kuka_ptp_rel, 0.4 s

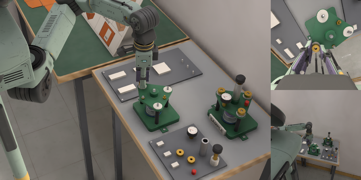R joints -48 105 67 122 -115 -100 -50, 579 -107 122, 0 0 -100, -49 -87 0, 23. Torso joints 591. Base. Camera 64 -927 1005, 37 62 -69, 86 -50 1

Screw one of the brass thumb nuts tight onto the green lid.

PTP_REL {A1 0.05, A2 -0.13, A3 -0.19, A4 0.21, A5 0.33, A6 -0.40, A7 44.51}
GRIP(18.6)
SET_torso({t1 0.9})
